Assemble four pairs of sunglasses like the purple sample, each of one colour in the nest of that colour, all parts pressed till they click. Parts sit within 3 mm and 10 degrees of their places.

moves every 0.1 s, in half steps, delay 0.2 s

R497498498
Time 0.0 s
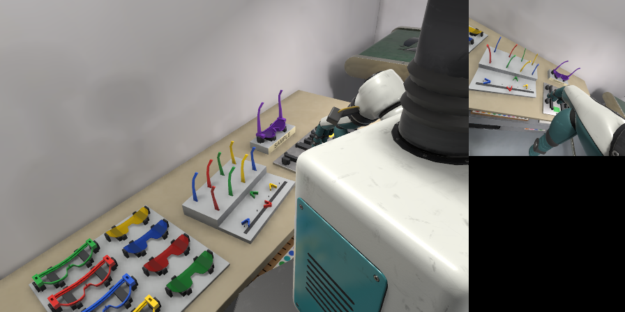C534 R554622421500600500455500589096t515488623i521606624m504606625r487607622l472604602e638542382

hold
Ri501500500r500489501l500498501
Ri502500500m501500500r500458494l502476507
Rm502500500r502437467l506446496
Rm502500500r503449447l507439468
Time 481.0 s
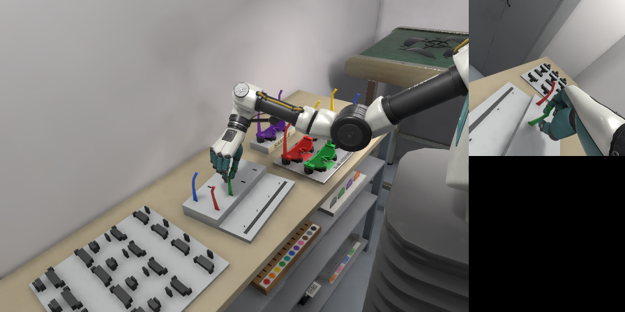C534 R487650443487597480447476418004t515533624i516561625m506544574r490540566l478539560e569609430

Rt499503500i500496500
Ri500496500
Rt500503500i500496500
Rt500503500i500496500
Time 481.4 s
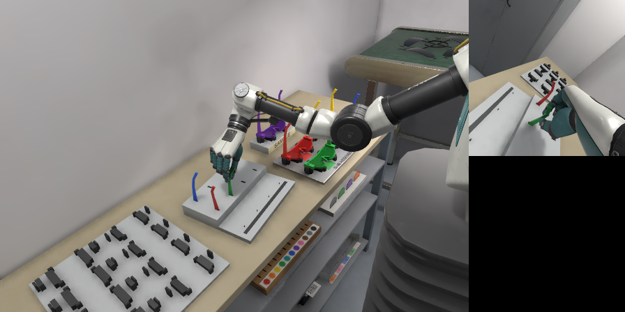C534 R487650443487597480447476418000t515537624i516557625m506544574r490540566l478539560e569609430

R500494496t500503500i500496500
R502480497t501502499i501497499
R502464497t501506498i501493497m500500498r500501498l501500498
R501454498t501508497i501492497m500500497r500500497
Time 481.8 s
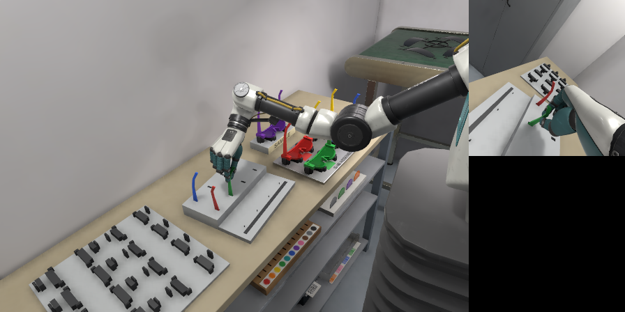C534 R487650443487597480447476418000t515538625i516554626m506544574r490540566l478539560e569609430

R501452498t501509497m500500497l501500497
R505446499m500500497r500500497
R515448502500502500500m500500497r500500497l501500497
R540464515500504500500m500500497r500500497
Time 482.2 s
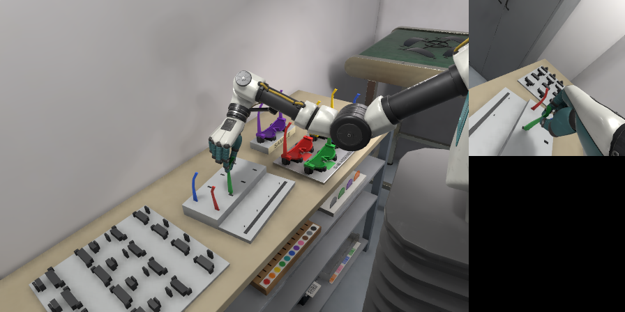C534 R488640443487597480447476418000t515539624i516553625m506544571r490540563l479539557e568609430

R569486529498506499500
R594496542498510499500m500500497r500501497l500500498
R608498550498510499500
R612498550498510499500
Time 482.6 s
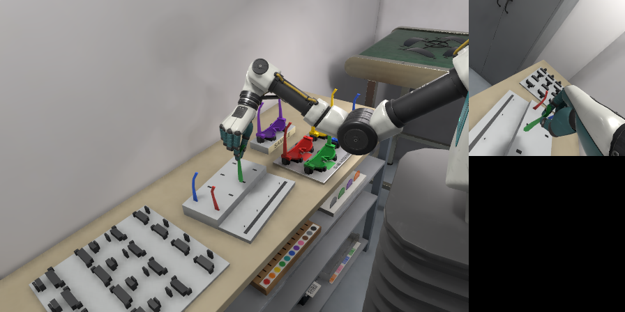C534 R498634448486597480444476421000t515539624i516554626m506544568r490540560l479539555e574614432

R612498550498510499500m500500497r500501498l500501498
R613498549498512499500
R613498549499512497500
R610498549499510497500t501507498m500501499r499501499l500501499
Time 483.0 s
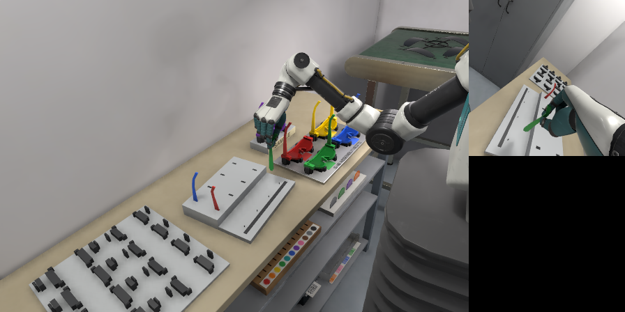C534 R523634460485597481438476426000t515539624i516553626m506544565r490541558l479540552e598623443

R601498546498510499500
R579498535498508499500
R556498524498504499500
R528496512
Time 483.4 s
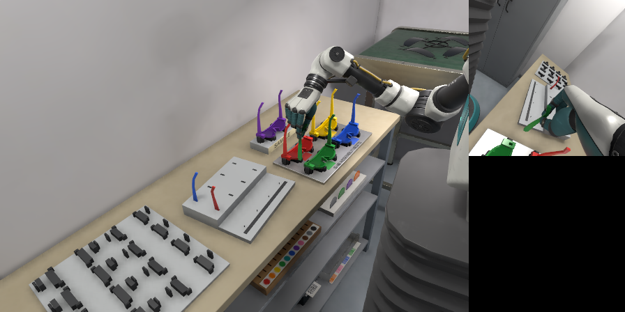C534 R546635470484597482431476431000t515539624i516553625m506545563r490542556l478541551e630618459

hold
hold
hold
R499498497500502500500
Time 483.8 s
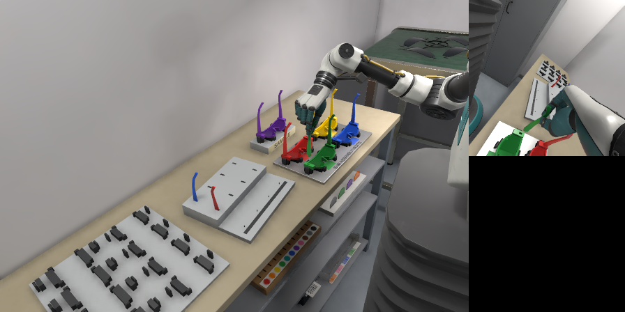C534 R551634473484597482431476432000t515539624i516553625m506545563r490542556l478541551e641612463

hold
hold
hold
R500506500497504501500
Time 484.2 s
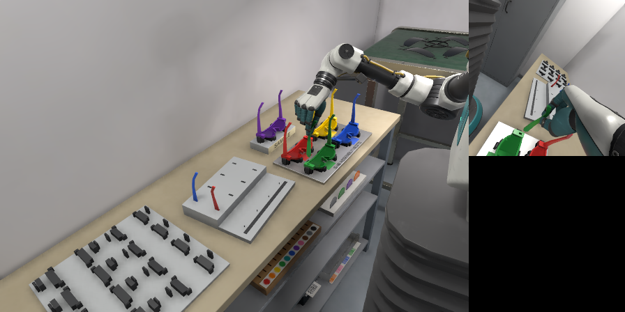C534 R551635473484597482430476433000t515539624i516553625m506545563r490542556l478541551e641612463

R502516501495506501500
R502524501495504501500
R498522499
R499514497
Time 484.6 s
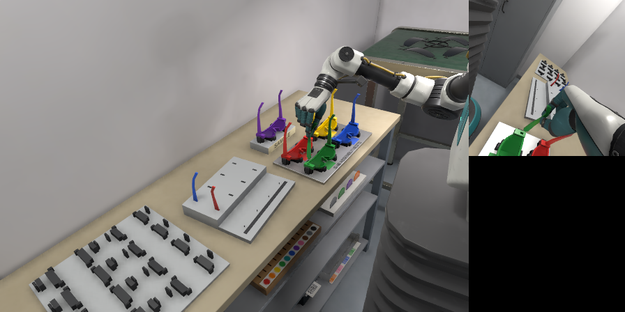C534 R551637473483596480428474435000t515539624i516553625m506545563r490542556l478541551e642612463

hold
hold
hold
hold
hold
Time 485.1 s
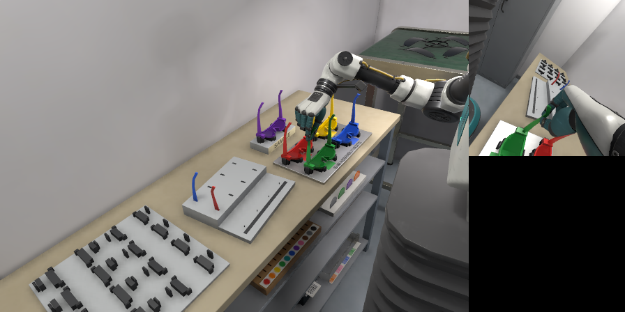C534 R551640473483596479428473436000t515539624i516553625m506545563r490542556l478541551e642613462

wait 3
R498498496
hold
hold
R498496499
hold
hold
R501502498
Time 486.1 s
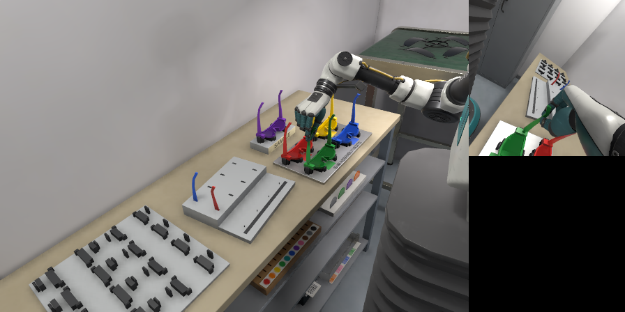C534 R551640473483596479428473436000t515539624i516553625m506545563r490542556l478541551e642614462

R500506500
R500508500
R498508499
R499506497
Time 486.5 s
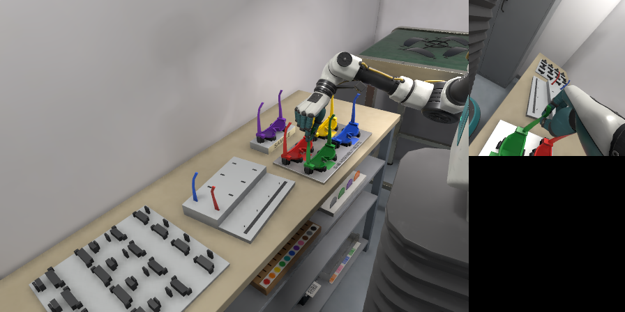C534 R551641473483596479428473436000t515539624i516553625m506545563r490542556l478541551e642614461

hold
hold
hold
hold
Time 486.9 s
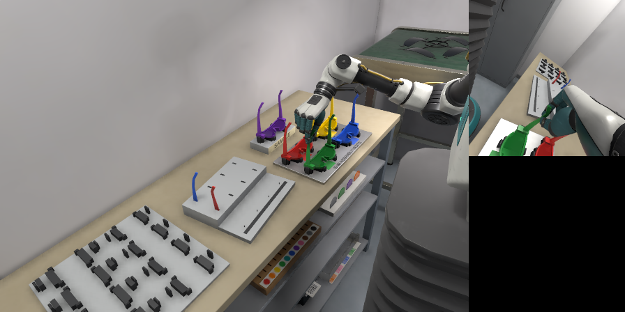C534 R551643473483596479428473436000t515539624i516553625m506545563r490542556l478541551e641615461

Rt501504499i501496499
Rt500501500i500499500
Rt500498500i500502500
Rt500496500i499504500
Rt500489500i498512499m500500502r500499502l500499501
Rt501488500i499513499m500499506r501497503l501497503
Rt500493500i499509500m500499504r500499506l501498505
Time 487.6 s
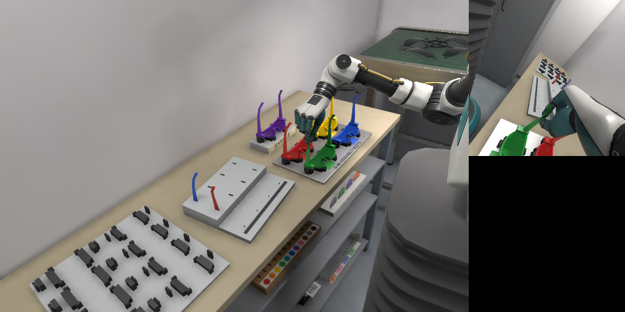C534 R551643473483596479428473436000t515537624i516555626m506545563r490542556l478541551e641615461

Rm500497505l501499503
Rm500499504r500499503l500500502
Rm500499504r500500502l500500502
R504490498r500500502
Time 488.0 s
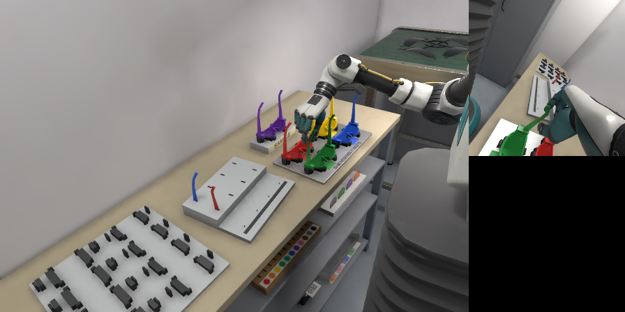C534 R551643473483596479428473436014t515527624i515567625m506544568r490540562l479539556e641615461

R508476498m500500502r500501503
R511466497m500501502r500500502l501500502
R511464497r500500502
R508474498
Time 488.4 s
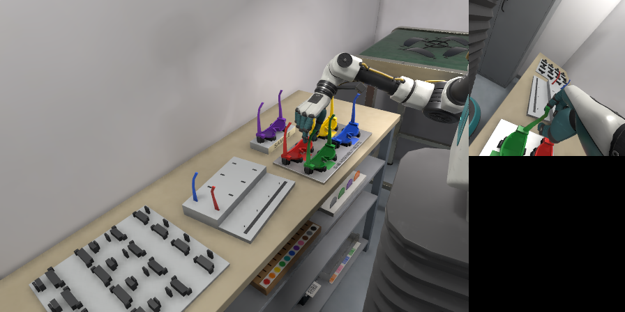C534 R552641473483596479428473436013t515527624i515568626m506542572r490540564l478539557e643613462

R504486498l500500501
hold
hold
Rm500500501
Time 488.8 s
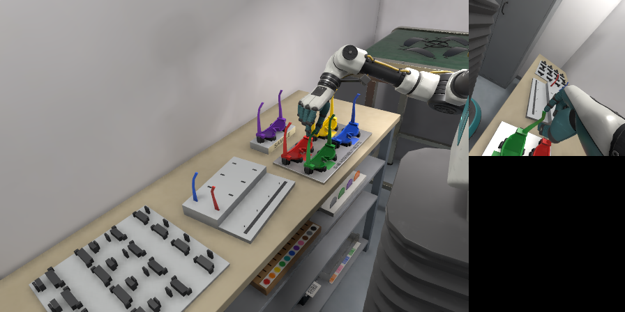C534 R554636473483596479428473436014t515527624i515567626m506543574r490540566l479539559e646609465

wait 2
R513498487506500494500
R528500477512500488500
R531504483511500490500
R527508497
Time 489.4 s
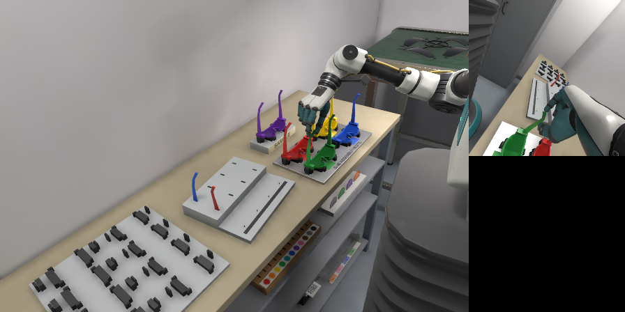C534 R555636472484597481428475435013t515527624i515567626m506543574r490540566l479539560e647608465

R515512502503500499500
R504516500
R498518499
R496516500
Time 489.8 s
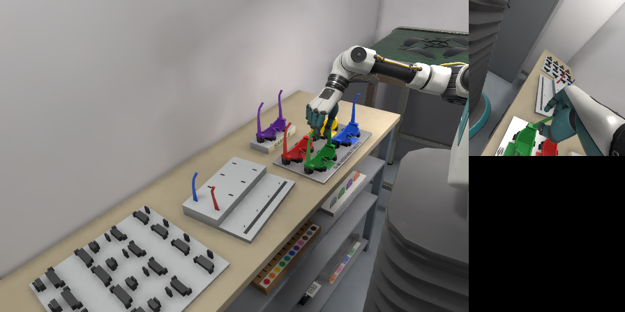C534 R560638471488598486427482434013t515527624i515567626m506543574r490540566l479539560e654604466

R499522502
R501528503
R501528503
Rm499501504
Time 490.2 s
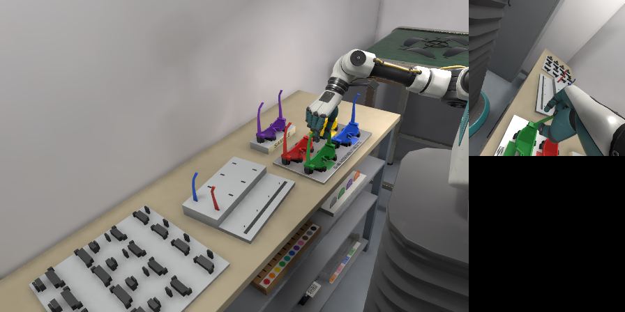C534 R560640471487598486427481434013t515527624i515567626m507543572r490540566l479539560e653606464

Rm499500506
hold
Rm500500507
Rm500500507
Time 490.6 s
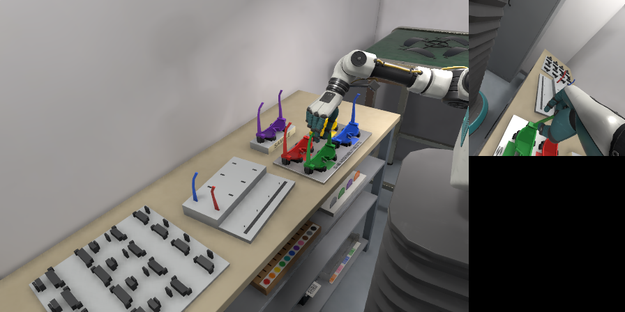C534 R560640471486598486428480434014t515527624i515567626m506544570r490540566l479539560e653606464

R502524501m500500508
R500508500m500501507
R498488499m500501507
R497464498m500500505
R494440499499502497500m500500501
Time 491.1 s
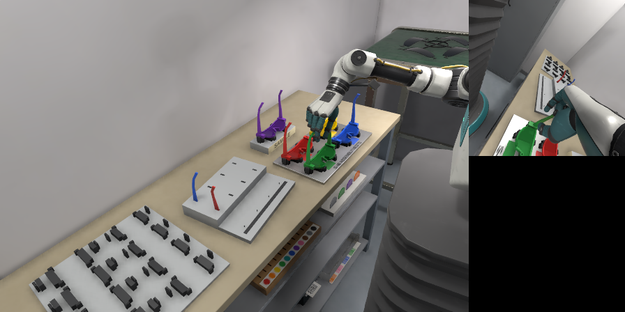C534 R560640472487598486427481434014t515527624i515567626m506544576r490540566l479539560e654605465

R482438515499506502500m500500499
R464448537499510509500m500500496
R442456566499512513500m500499498
R423460587500514516500m500500498
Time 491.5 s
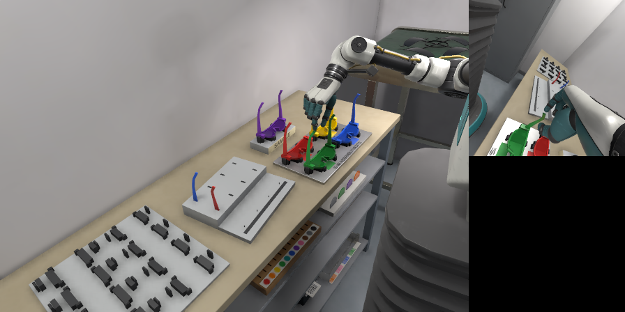C534 R557629475486598486425480436014t515527624i515567626m506544578r490540566l479539560e653600469

R411480591501510514500m500500498
R410502581502504508500
R421518555500498496500
R439522529498496487500
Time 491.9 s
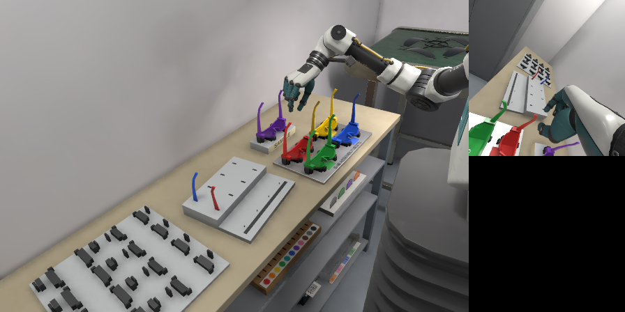C534 R541623493475596487423472443014t515527624i515567626m506544575r490540566l479539560e632607469

R469514509
R493502500502500497500
hold
hold
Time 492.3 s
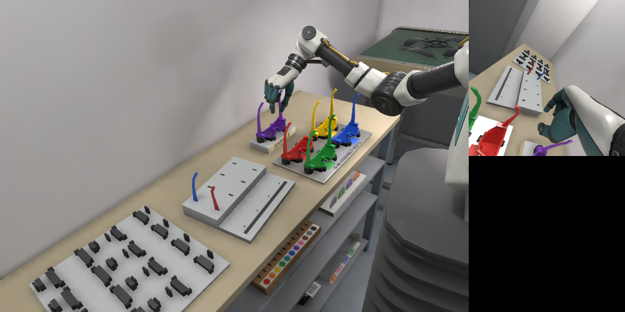C534 R530627499480597485423475442014t515527624i515567626m506544574r490540566l479539560e608606466

hold
hold
R499498495
hold
